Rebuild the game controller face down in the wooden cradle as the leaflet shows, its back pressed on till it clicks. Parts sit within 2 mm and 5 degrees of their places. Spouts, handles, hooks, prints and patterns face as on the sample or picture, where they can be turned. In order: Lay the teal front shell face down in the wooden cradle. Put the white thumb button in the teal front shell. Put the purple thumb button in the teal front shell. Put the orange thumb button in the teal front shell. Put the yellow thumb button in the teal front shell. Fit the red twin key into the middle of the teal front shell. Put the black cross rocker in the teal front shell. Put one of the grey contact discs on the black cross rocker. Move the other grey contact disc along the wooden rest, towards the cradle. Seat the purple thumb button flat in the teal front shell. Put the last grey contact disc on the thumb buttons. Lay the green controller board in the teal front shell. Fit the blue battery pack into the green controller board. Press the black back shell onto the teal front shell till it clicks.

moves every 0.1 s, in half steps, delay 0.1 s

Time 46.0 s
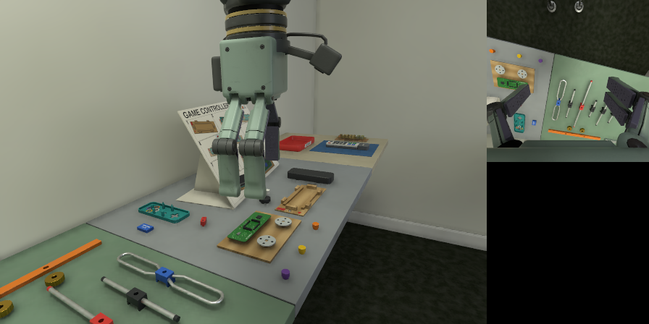C517 R505530329500600500469500405120e537497250

hold
R500494500
R500480500e500482500
R500464500e500464500
R500454500e500452500
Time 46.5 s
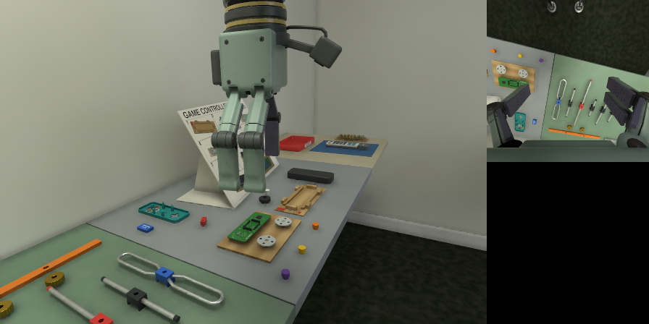C517 R505527329500600500469500405120e537496250

R500456500e500454500
R500466500e501462498
R500482500e499480497
hold
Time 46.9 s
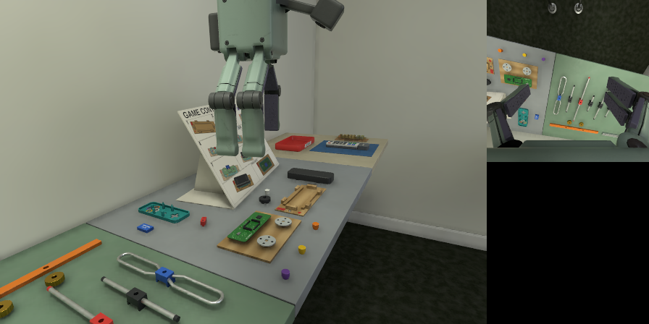C517 R505519329500600500469500405120e537487250

hold
R500500500
hold
B500500499
B505501491
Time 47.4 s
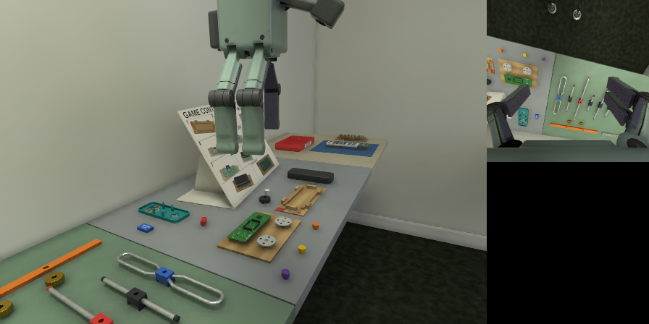C517 R505519329500600500469500405120e537486250

B513502475
B522503457
B529503444
B532504439
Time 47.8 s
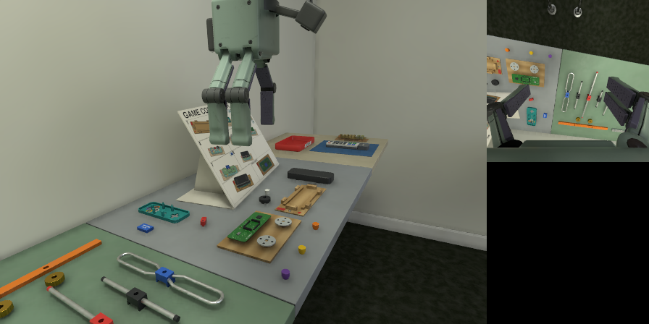C517 R502519341500600500462500408120e530486257

B529504443
B522503457
B512501475
hold
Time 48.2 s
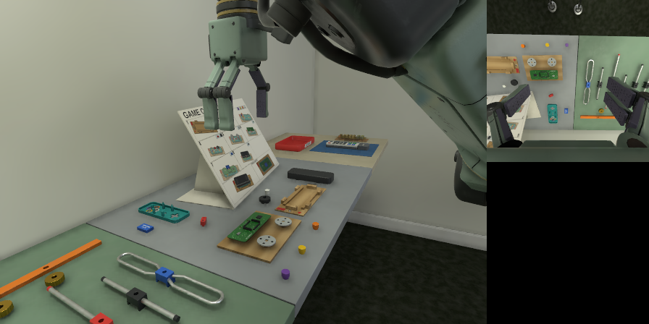C517 R500519364500600500448500414120e514486278

hold
hold
hold
hold
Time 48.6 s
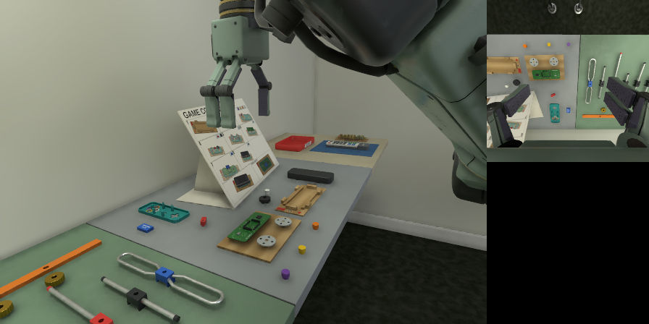C517 R501519365500600500448500415120e513486280

hold
hold
R482510517500488500460
R462522538500472500460
R443532558500446500460e468498551
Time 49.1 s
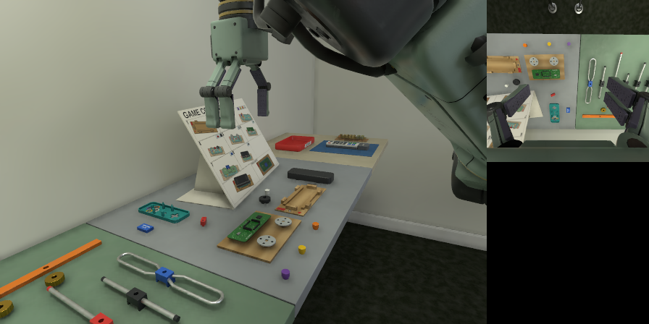C517 R499519366500600500450500413119e513486281

R432538568500422500460e458508564
R432538568500406500463e456518567
R439534561501402503500e467514557
R445530555501400503500e468518555
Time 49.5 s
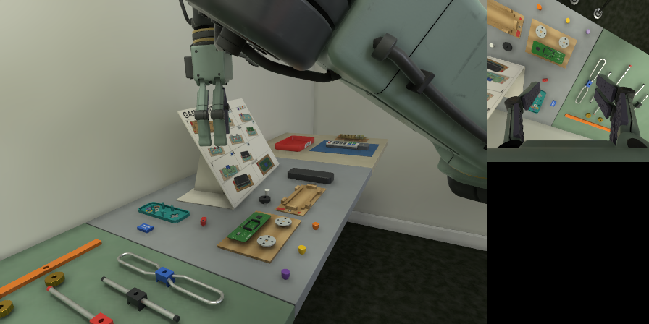C517 R487526379501600500497500400089e505487293

R448530553501400503500e477508552
R451530549501400503500e476518551
R453526549501400503500e479514548
R453526549502398501500
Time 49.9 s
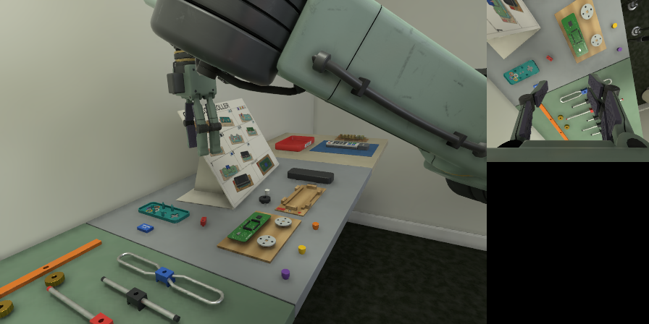C517 R476533389500600499562499421070e500489305

R452526548502400501500
R452526548501400503500e483518553
R452526548501400503500e483522558
R452530550502402501500e488516561
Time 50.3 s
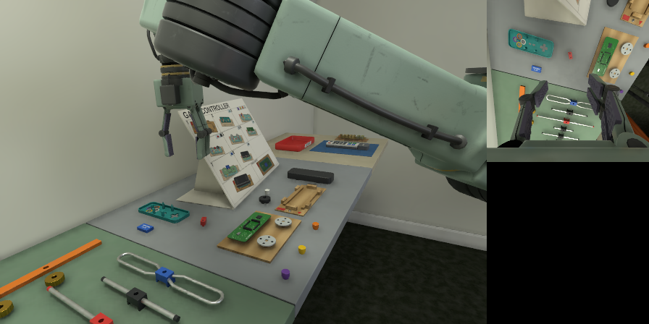C517 R467538399500600500598500481070e497491316

R448528553502402501500
R441532560501400503500
R437536564499402502500
R436540566499418502500
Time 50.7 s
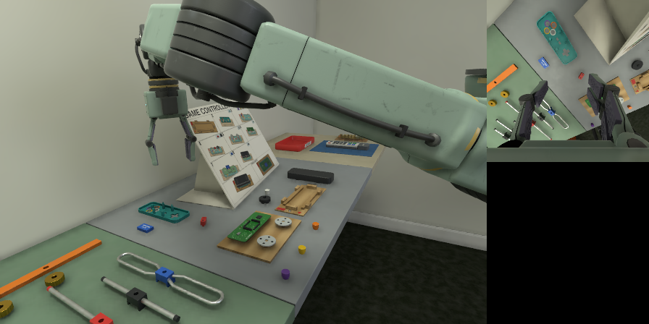C517 R456544410501600500587500550070e495495330

R438542563501434503500
R455538545501460503500
R474532526502480501500
R489518510
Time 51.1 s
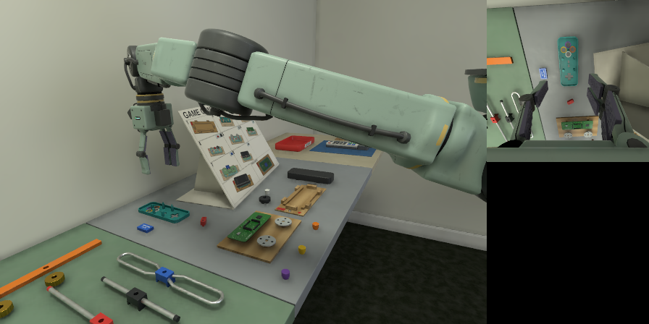C517 R444552422501600499554500584070e495501349

hold
R499500502
hold
hold
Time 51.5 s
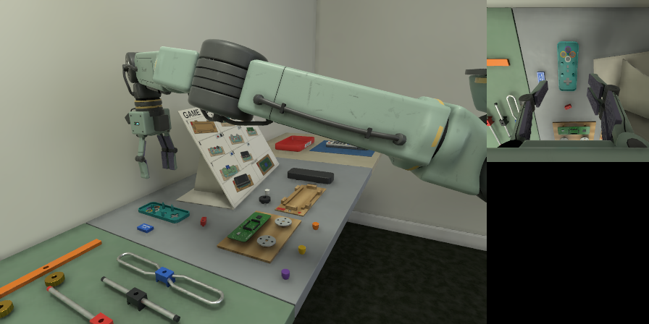C517 R443555424501600500552500585070e495503351

hold
R500524500
R500552500
R498580499
R497588501
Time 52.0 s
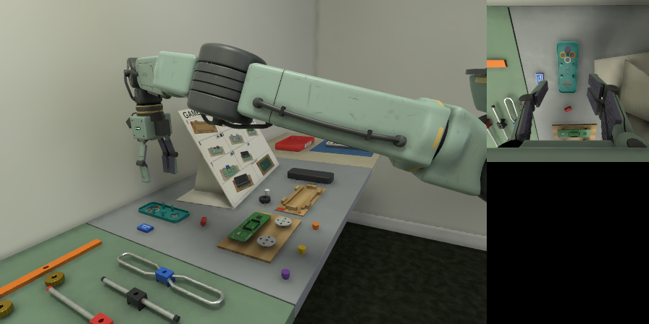C517 R443560424500600500553500585070e495505350

R498586499
R500580500
R500558500
R502536501
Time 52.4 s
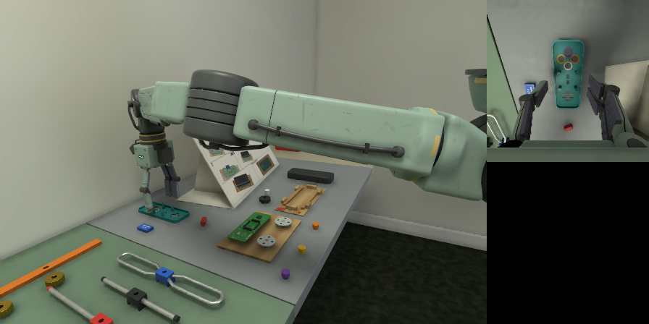C517 R442577424501600500552500585070e492513349

R500516500
hold
hold
hold
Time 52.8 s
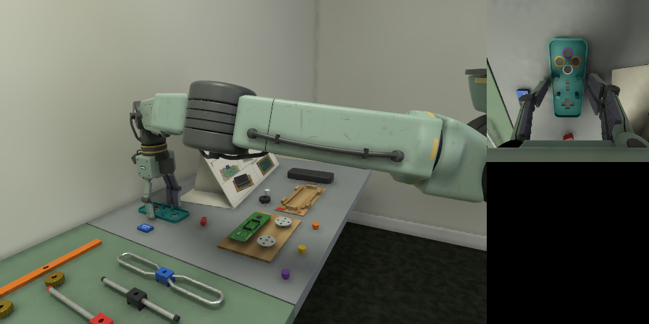C517 R442582424500600500552500585070e492515348

R500500500499500502482
R500500500
hold
hold
hold
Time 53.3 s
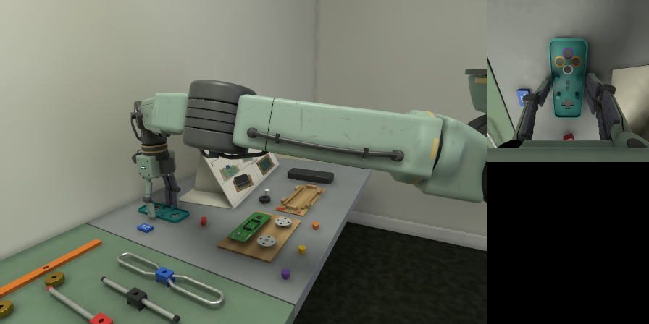C517 R442582424500600499553501585058e492515348

hold
R500500500500500500493
hold
hold
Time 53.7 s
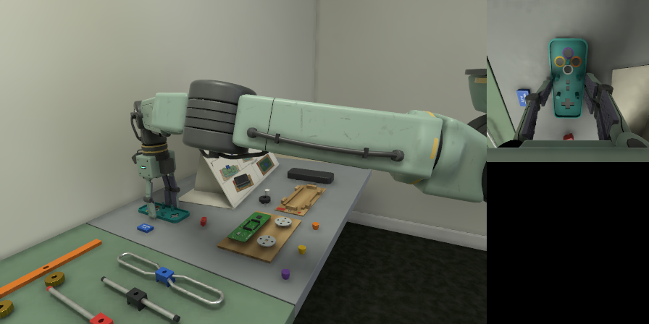C517 R442582424500600499553501585057e492515348

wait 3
R500474500
R503448499
R511432493
R522440483
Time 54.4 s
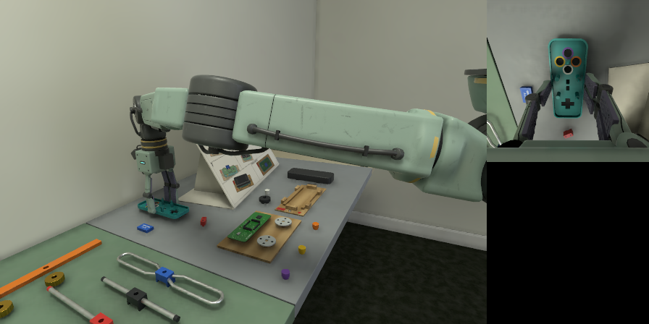C517 R442577424500600500553501585057e492513348

R527464479
R530486478501500498500
R518500486
hold
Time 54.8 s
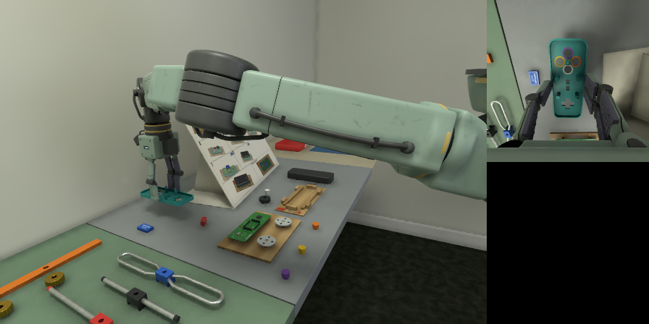C517 R448569420499600500553500585057e492507341

hold
hold
hold
B499498502
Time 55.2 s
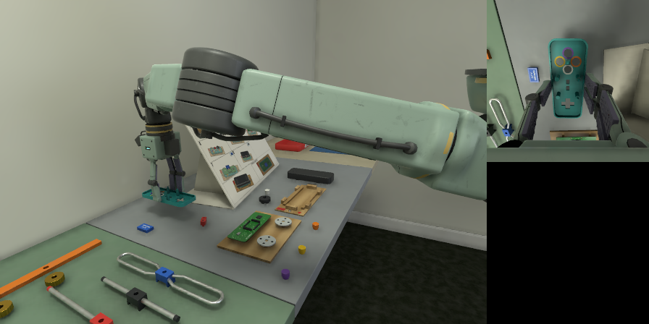C517 R448569419500600500553500585057e492506340

B498493505
B496488508
B494483512
B493478515
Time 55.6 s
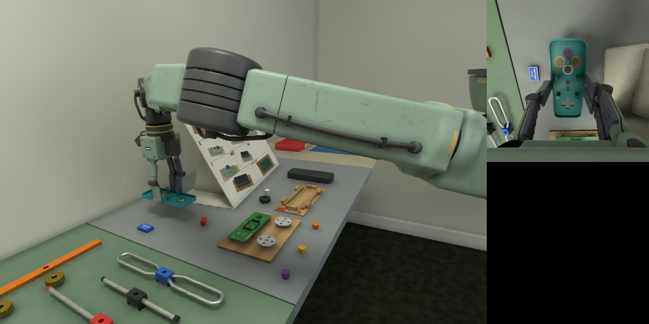C517 R449569419500600500551500586057e493506340

B492474519
B490470521
R502500501 B489467523
B488463526
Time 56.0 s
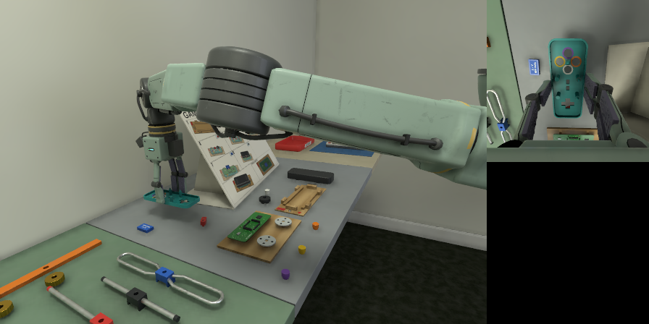C517 R451569416500600500546500589057e499506340

B488460528
B487458530
B486455531
B486454532
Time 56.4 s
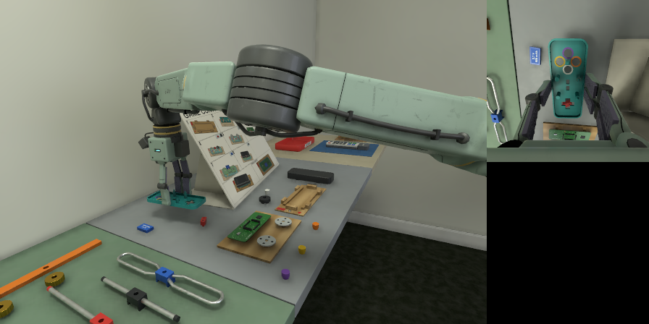C517 R455569413500600500539500592057e509506341

B486454532
B486454533
B486453533
B486455532
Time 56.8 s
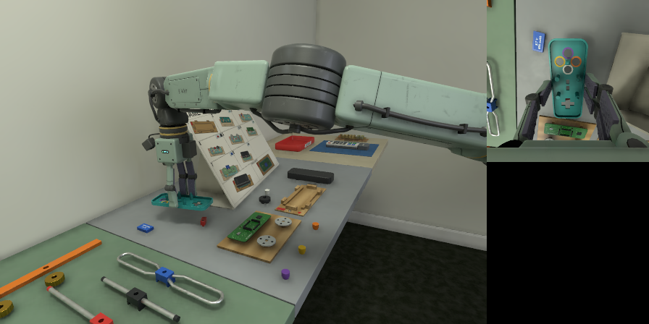C517 R460569410500600500530500595057e520506344

B486456530
B487458529
B488462527
B489465525
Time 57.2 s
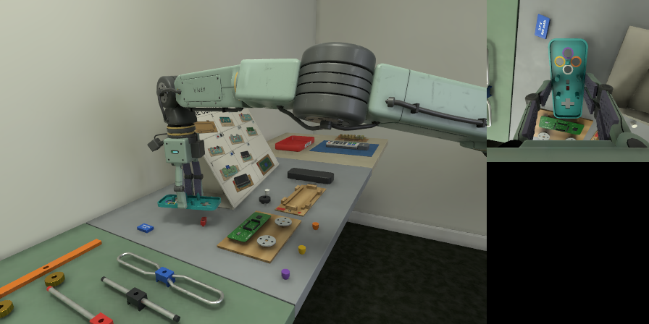C517 R465569408500600500522500598057e530506347

B490468523
B491471520
B492475517
B494480514
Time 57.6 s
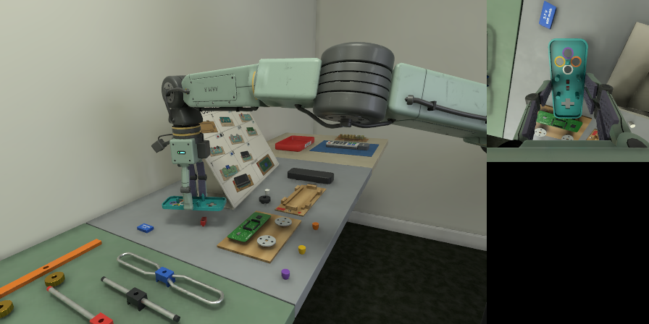C517 R468569407500600500516500599057e538506350

B495485511
B497490507
hold
hold
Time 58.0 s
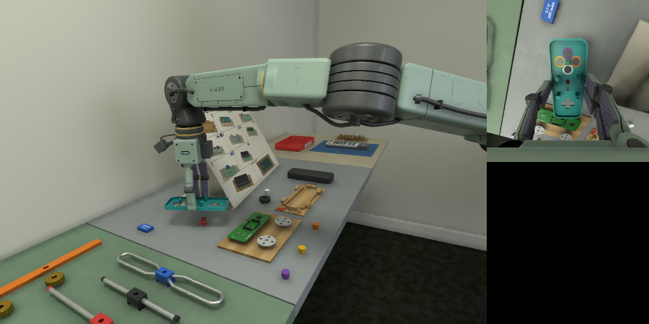C517 R469569406500600500513500599057e541506351

hold
hold
hold
hold
hold
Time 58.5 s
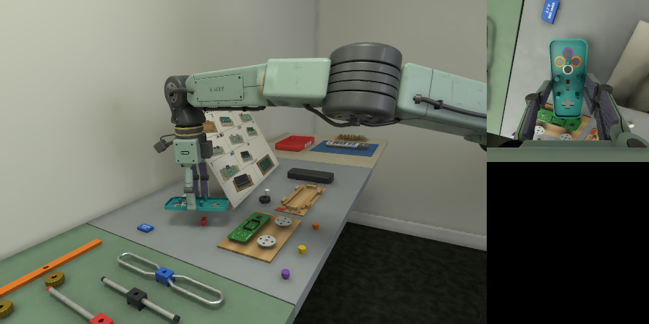C517 R469569406500600500513500599057e541506352

R525500497500496500500
R555500494500488500500
R586498497500474500500
R609498506501462498500
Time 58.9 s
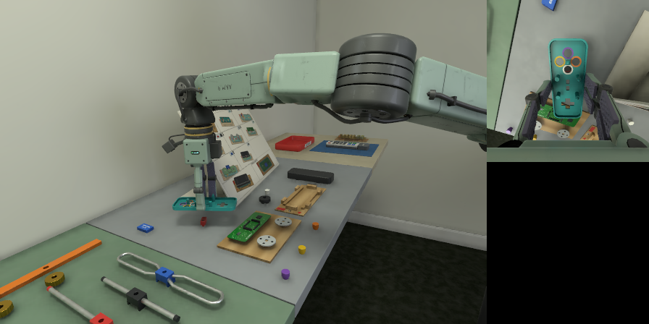C517 R476569406499600500507500600057e543504347

R616500525501448498500e529480450
R619500543501438498500e518494467
R612500558499432497500e503508488
R610500569499426497500e497496508
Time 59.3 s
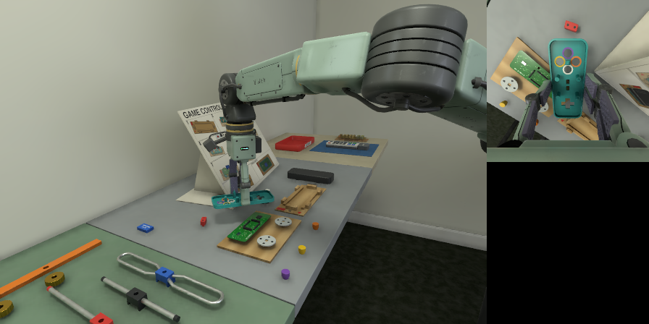C517 R500569412499600500470500595057e549500336

R606500573501428498500e489504517
R606500575501432498500e487504525
R606502573501440498500
R601506569501450498500
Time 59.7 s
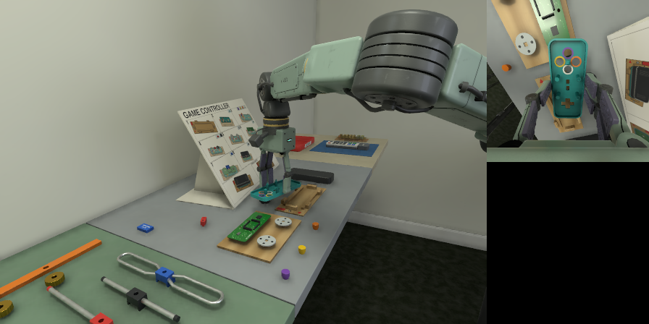C517 R522569426499600500429500570057e548500339

R588512559501464498500
R564518545501480498500
R537524528501490498500
R516528512
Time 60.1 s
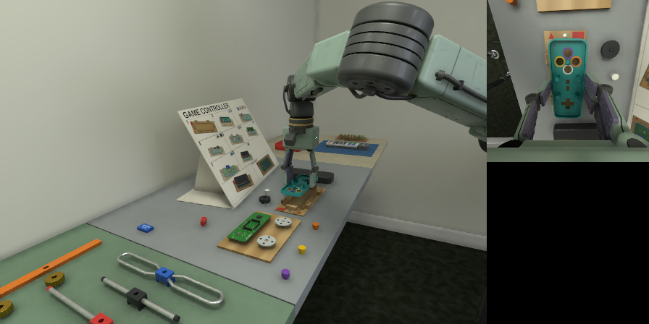C517 R538572437500600500415500553057e546496347

R503520502
hold
hold
hold
R500500500
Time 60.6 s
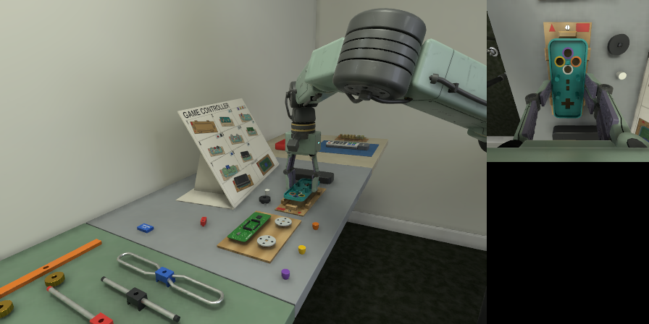C517 R539575438500600500415500552057e545497349

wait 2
R500510500
R499520497
R499522497
R499518497
R500510500
